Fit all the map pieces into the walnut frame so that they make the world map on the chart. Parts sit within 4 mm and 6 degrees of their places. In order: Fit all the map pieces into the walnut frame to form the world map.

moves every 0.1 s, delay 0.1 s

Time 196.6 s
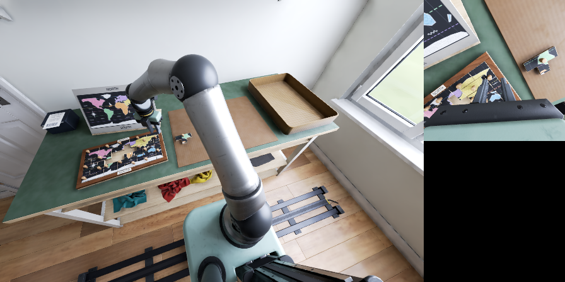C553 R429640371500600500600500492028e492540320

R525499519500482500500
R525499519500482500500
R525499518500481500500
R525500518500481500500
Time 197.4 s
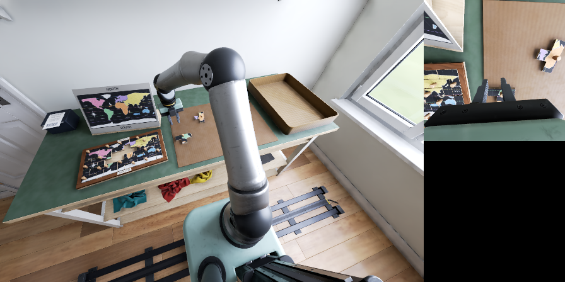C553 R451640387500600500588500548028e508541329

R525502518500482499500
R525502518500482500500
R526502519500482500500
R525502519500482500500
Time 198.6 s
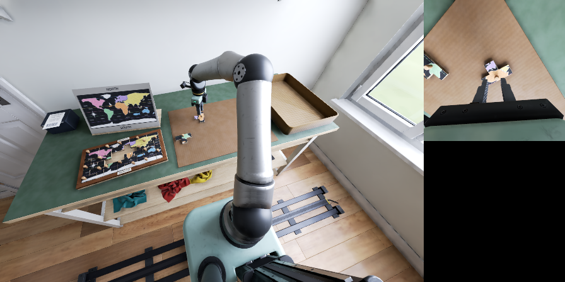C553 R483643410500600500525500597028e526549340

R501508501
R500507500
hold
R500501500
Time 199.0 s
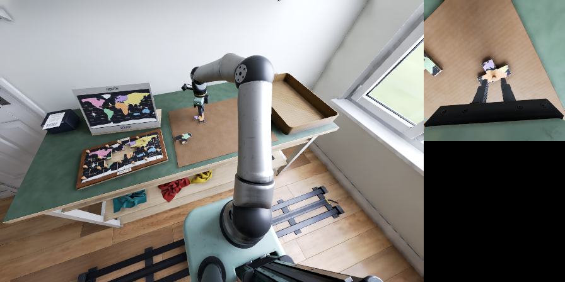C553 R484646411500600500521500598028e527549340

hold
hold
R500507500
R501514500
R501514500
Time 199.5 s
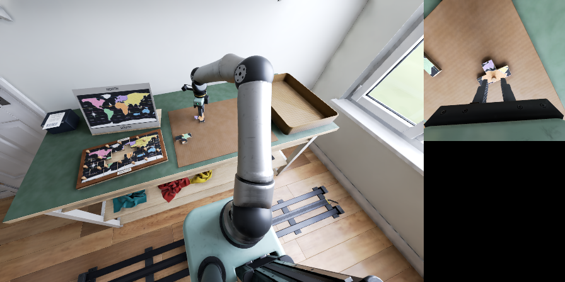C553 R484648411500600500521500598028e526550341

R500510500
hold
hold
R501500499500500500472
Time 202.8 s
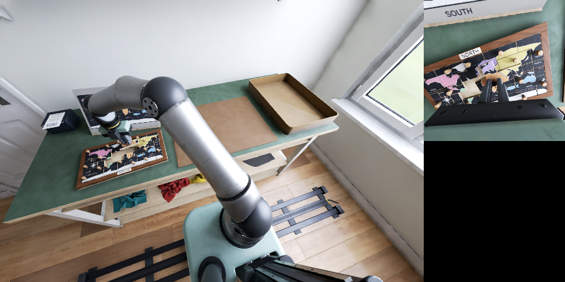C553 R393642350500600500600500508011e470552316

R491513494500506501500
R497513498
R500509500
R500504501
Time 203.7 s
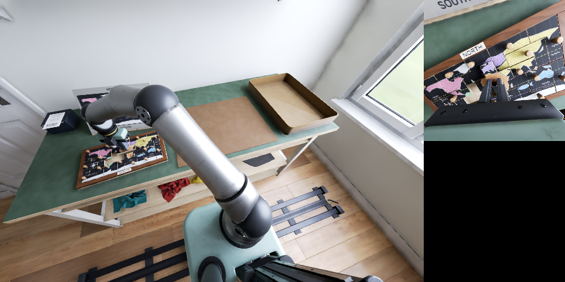C553 R390648348499600500600501502011e467554316

R500505500
R500506500
R500508500500500499500
R500509500
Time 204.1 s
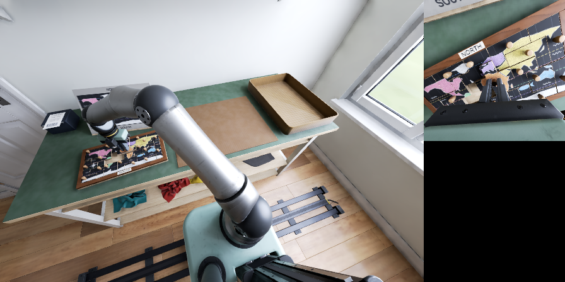C553 R390649348500600500600500502011e467555316

R499508501
hold
hold
R500499501
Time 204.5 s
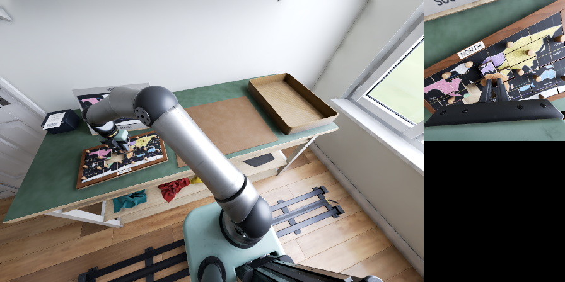C553 R390650348500600500600500502011e466555316

R500493501
R500493501
hold
hold
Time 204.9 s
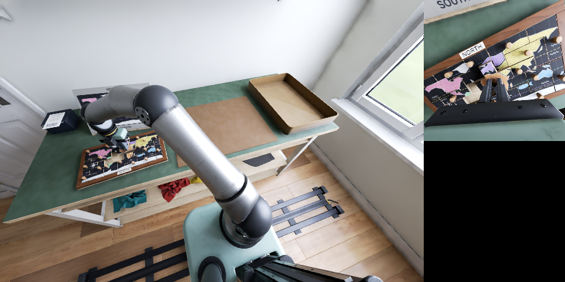C553 R390648348500600500600500502011e467554316

hold
R500503498500503500500
R500506497500504500500
R500507498
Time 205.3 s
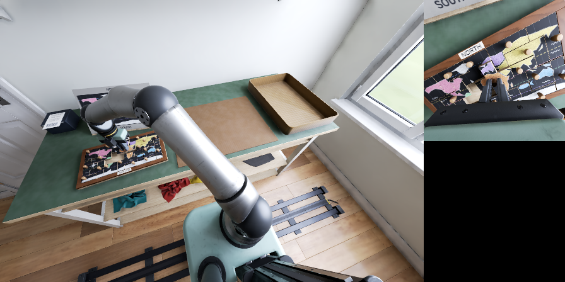C553 R390649347500600500600500499011e467555315

R500507499500501500500
R500508500500501500500
R500508500
hold
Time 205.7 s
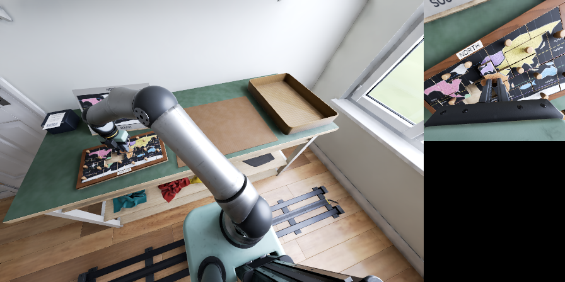C553 R390650347499600500600501498011e466555315

hold
hold
R499499501
R499494501
R500494500
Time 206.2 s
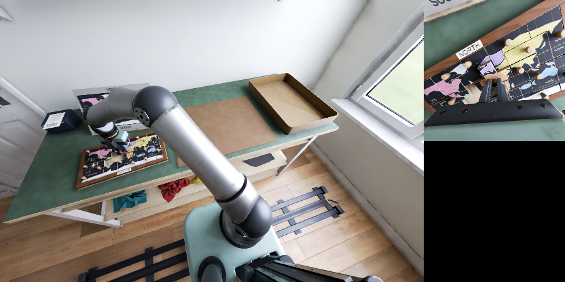C553 R390650347499600500600501498011e467554315

hold
R500499500
hold
hold
R501502500
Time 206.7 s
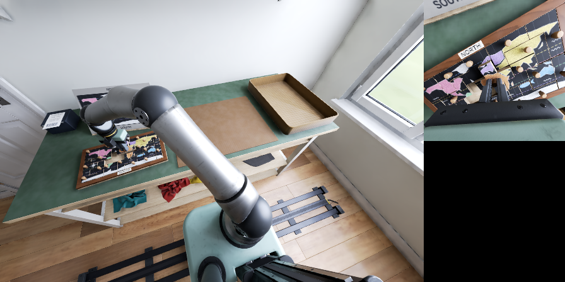C553 R390648347500600500600500498011e467554315

R501505499500501500500
R501506499
R500506500
R500507500e499505504
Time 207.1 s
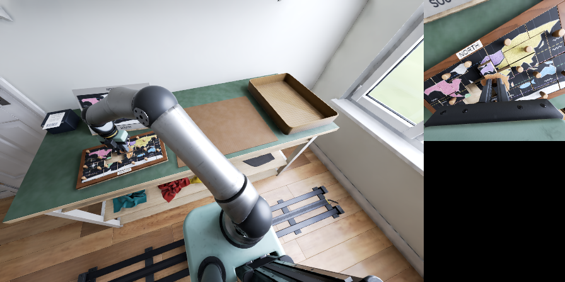C553 R390650347499600500600501497011e466554315

R500508500
hold
hold
R500500500
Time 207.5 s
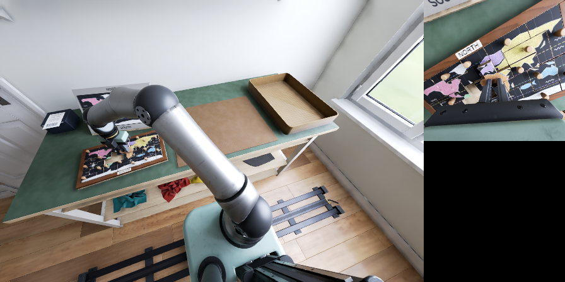C553 R390650347499600500600501497011e467554316

R500494500
R500494500
R499496500
hold
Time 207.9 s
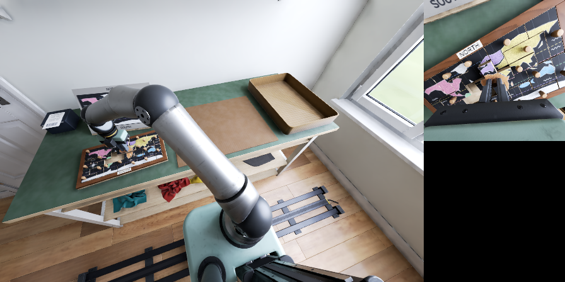C553 R390648347500600500600500497011e467554315

R500500500
hold
R500501500496499500500
R500502500493498500500
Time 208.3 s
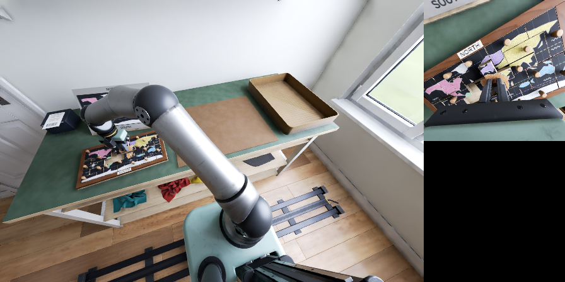C553 R390648347500600498600500498011e467555316

R500502501495499500500
R500501501498500500500
hold
hold
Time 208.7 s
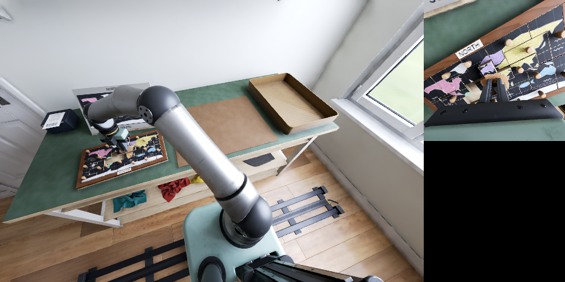C553 R390649347500600493600500499011e467556318

hold
R500500499497500500500
R500499499494499500500
R501500500495499500500
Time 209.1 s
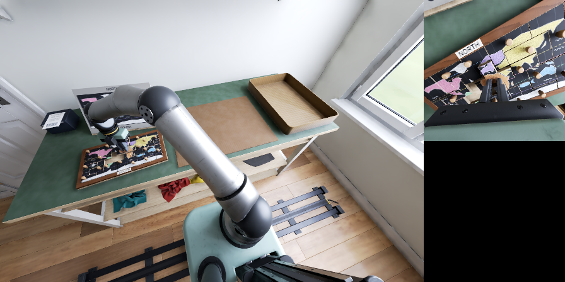C553 R390649347500599490600500499011e467557319

hold
hold
hold
R500500500497500500500
R500501500495500500500
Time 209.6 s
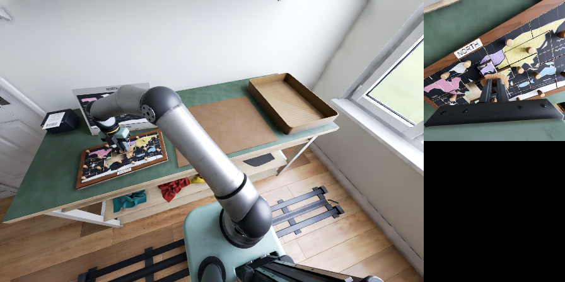C553 R390649347500599487600500500011e468558321

R500504501
R500506500
R500506500
R500505500
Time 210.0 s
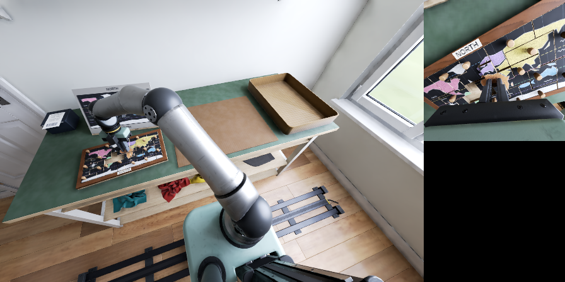C553 R390651347500598482600500500011e467561323

R500502500
hold
hold
R500502500500500500510
R500502500500500500508
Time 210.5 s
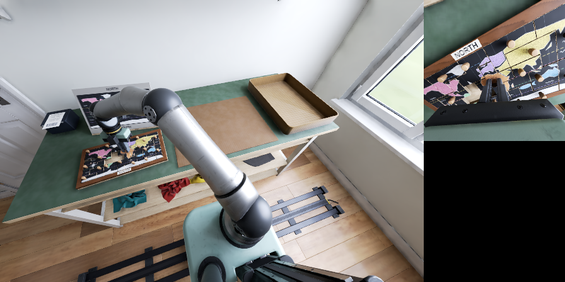C553 R390651347500598482600500500011e467561323

hold
hold
R500494500
R500483500
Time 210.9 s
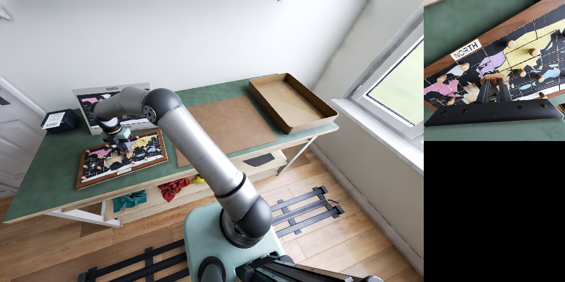C553 R390651347500598482600500500019e467560323

R503477501500496500509
R509479503501488500500
R516486506502483500500
R521492508502482500500
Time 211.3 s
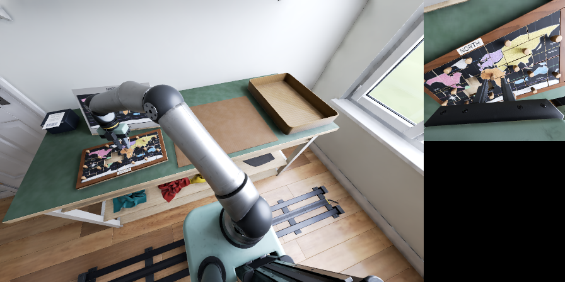C553 R393643348502599484599500512028e471556322

R524496508501482500500
R524497509501482500500
R524497509502482501500
R524498509502482501500
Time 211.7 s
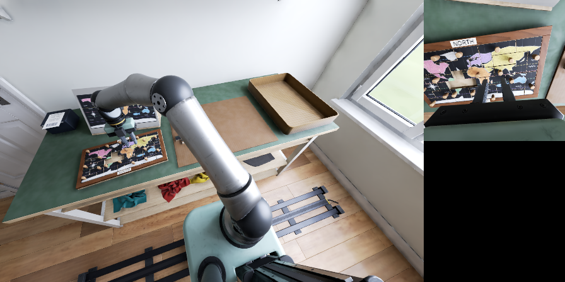C553 R403641352505599487592500539028e478550323

R524498508501482500500
R524499509501482500500e518491505
R524498509501482501500e520490505
R525498509501482501500
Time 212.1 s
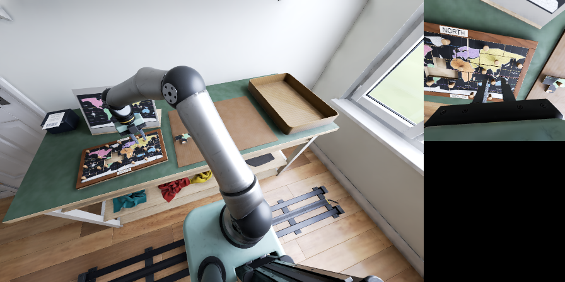C553 R413640355507599491580500560028e484547324

R524499509501482501500
R524500509501482501500
R523500509501482501500
R523500508501482501500
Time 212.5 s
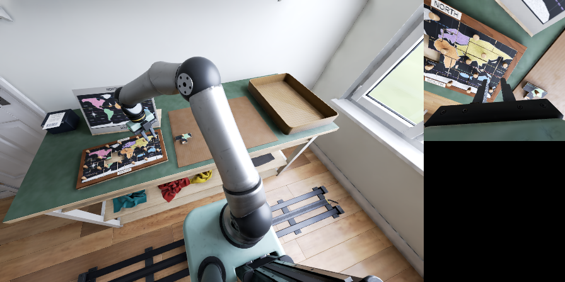C553 R425640360507600495556500583028e494542325

R523500508501481501500
R524500509501482501500
R524501509500482502500
R524502509500482502500
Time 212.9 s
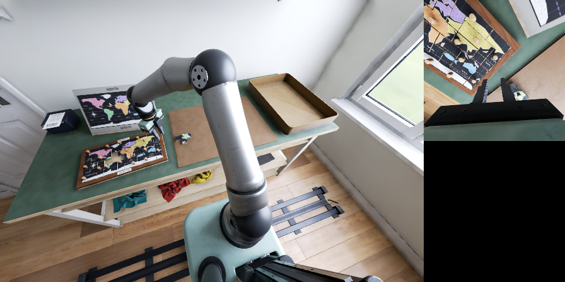C553 R436640363506600498531500595028e503539325

R523502508501482502500
R523502508500482501500
R523502509500482501500
R523503509500482502500
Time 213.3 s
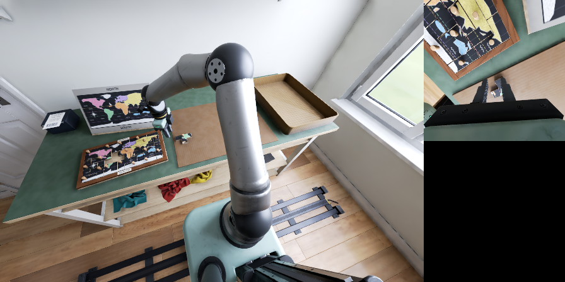C553 R446641367504600500502500600028e511537325

R523503507500482502500
R524503508500482501500e521501504
R520503508500483501500
R515503505499486501500
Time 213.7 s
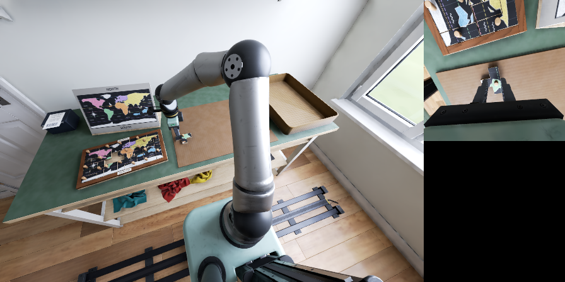C553 R457642371501600501474500597028e520536326

R508504502499490501500
R503508501
R500508501
R499505500
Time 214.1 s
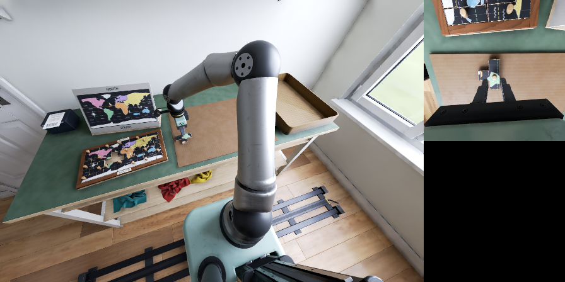C553 R460645372500600500463500593028e522538328

R500503500
hold
hold
hold
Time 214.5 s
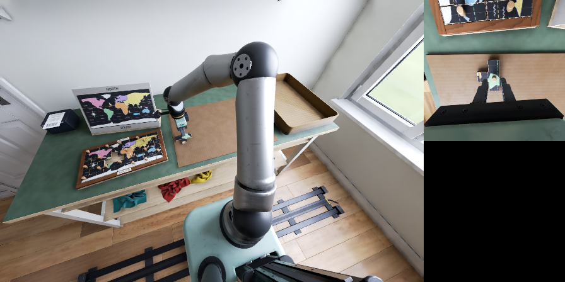C553 R460646372500600500463500593028e522538328

R500507499
R499514499
R499514500
R500510500
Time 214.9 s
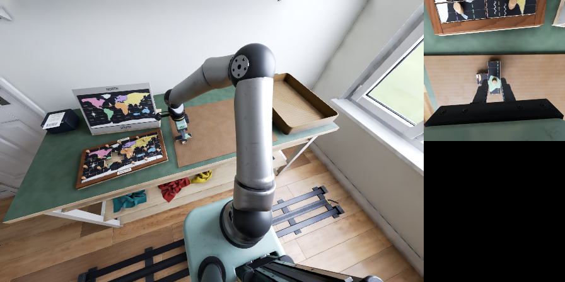C553 R459650372500600500463500593028e521540330

R500506499
hold
hold
R500499501500500500472
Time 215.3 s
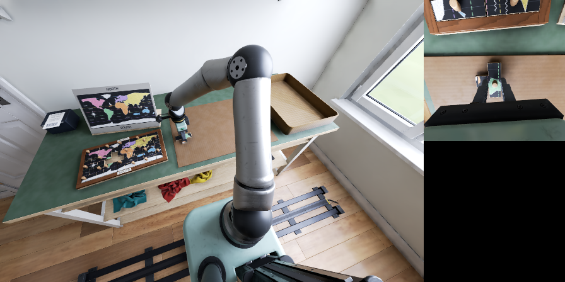C553 R459652372500600500463500593028e520540331

hold
R500500500
hold
hold
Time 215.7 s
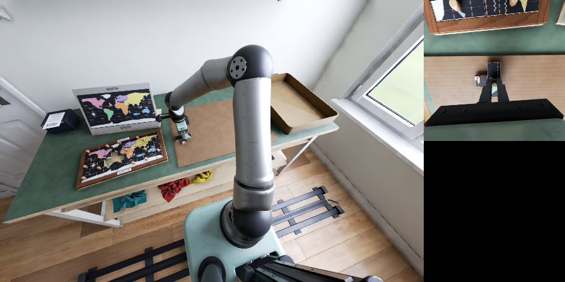C553 R459652372500600500463500593011e521540331

hold
R500488500
R499477499500501500500
R496475498500508500500
R492480497500515500500
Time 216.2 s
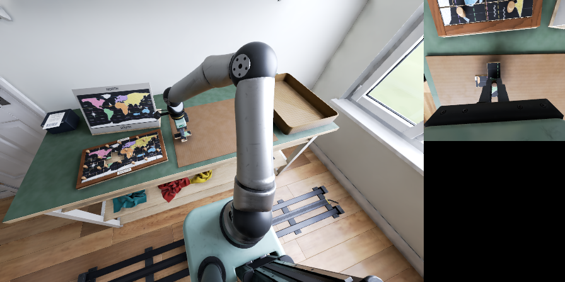C553 R459644371500600500468500595011e521537327

R487486494500517500500
R484492492500518500500
R483496492500518500500
R483498492500518500500
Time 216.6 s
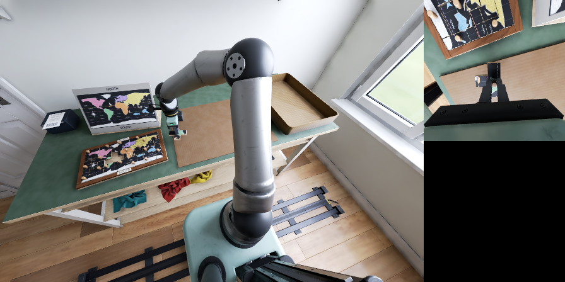C553 R452640368500600500495500600011e516535323

R484498493500518500500
R483498493500518500500
R483498492500518500500
R483499492500518500500
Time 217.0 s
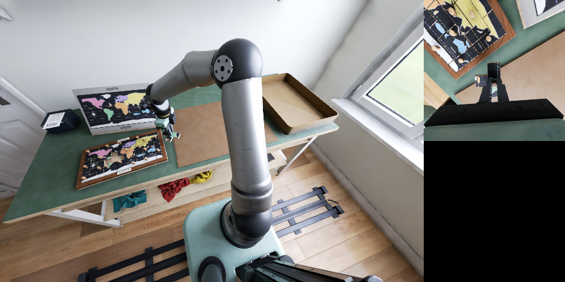C553 R445639365500600500524500597011e510535322

R483499492500518500500
R483499492500518500500
R483498492500518500500
R483499492500518500500
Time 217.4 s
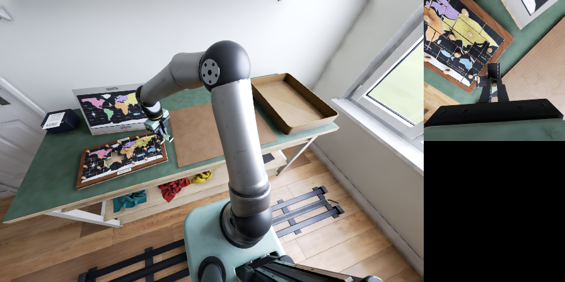C553 R438638362500600500547500588011e505535320

R483499493500518500500
R483499493500518500500
R483499492500518500500
R483499492500518500500
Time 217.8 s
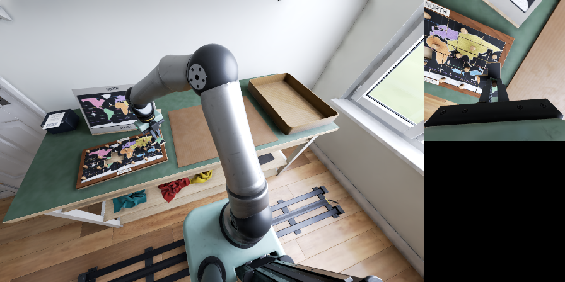C553 R429638358500600500572500569011e498536318

R484500492500518500500e490503499
R483500492500518501500
R483500492500517501500
R483499492500518500500
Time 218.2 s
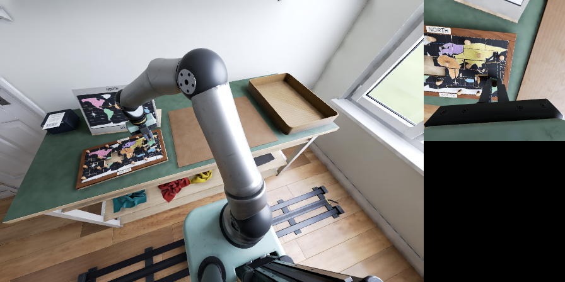C553 R422638354500600500589500546011e493537317

R483500493500518500500
R483500492500518500500
R483500492500518500500
R483500492500518500500
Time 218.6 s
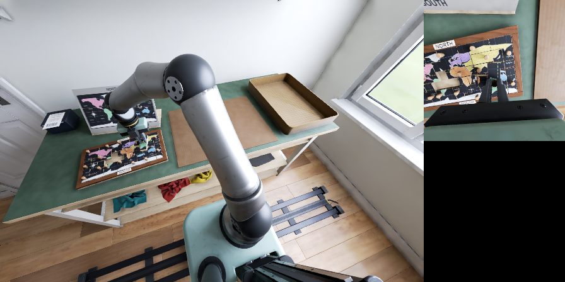C553 R414638351500600500598500519011e486539315

R483501492500518500500
R483501492500518500500
R483501492500518501500
R484500493500517501500
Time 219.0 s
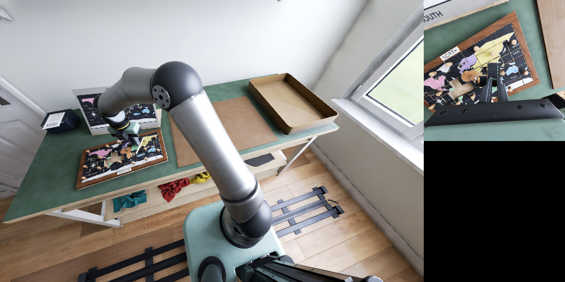C553 R407638348500600500600500494011e482541313

R484501492500517500500
R483501492500518500500
R482501492500518500500
R483501493500518500500
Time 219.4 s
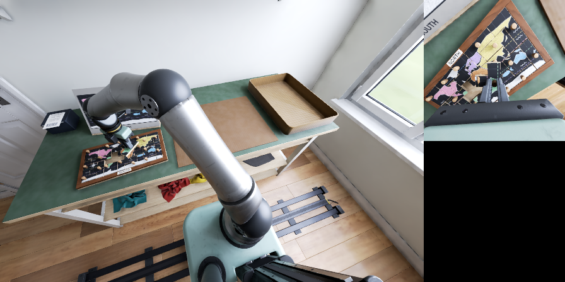C553 R400638344500600500594500467011e476543311

R483502492500518500500
R483501492501518500500
R483502492501518500500
R483502492500518500500
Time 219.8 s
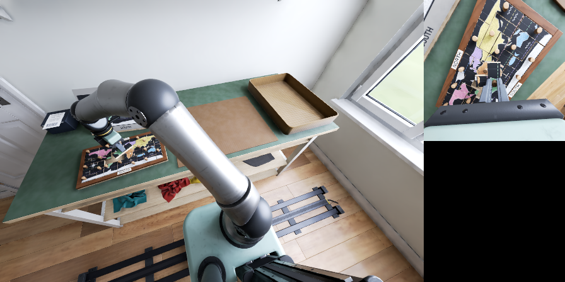C553 R391639340500600500579500439011e468547307

R483502492500518500500
R483503492500518500500
R483504492500518501500
R484505493500517501500
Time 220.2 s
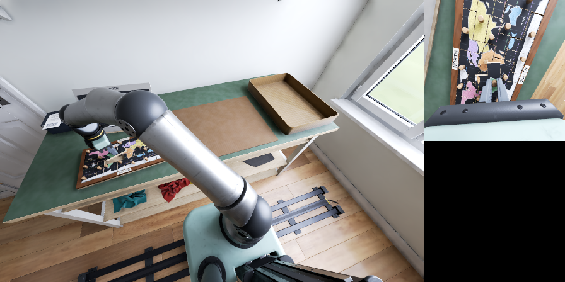C553 R383641337500600500559500419011e462551304

R488509495500515500500
R492513496500513500500
R496514498500508500500
R499512499e498505504
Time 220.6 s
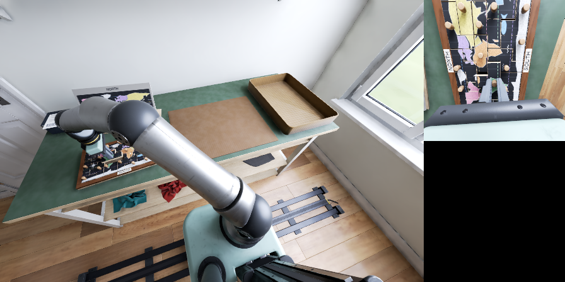C553 R379645335500600500542500409011e458555303

R500509501
R500504501
R500501499
hold
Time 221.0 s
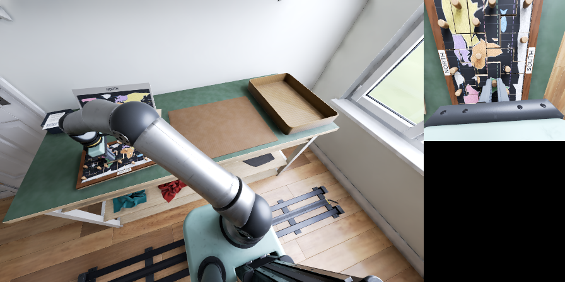C553 R379648335500600500542500409011e458556304

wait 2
R500501500
R499503500
R499505500
R500506500
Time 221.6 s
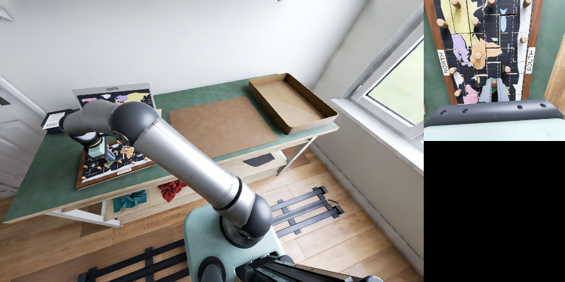C553 R379649335500600500542500409011e457557304

R500506500
R500505501
hold
hold
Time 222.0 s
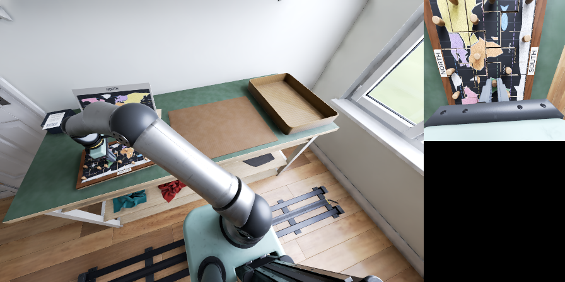C553 R379651335500600500542500409011e457558304

hold
R500501500500500500510
R500501500500500500508
hold
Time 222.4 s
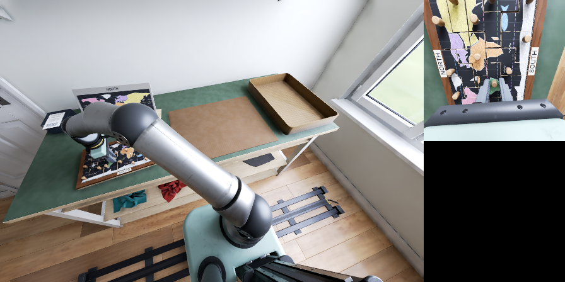C553 R379651335500600500542500409019e457558304

hold
R500493500
R500481500
R505470497500500500511
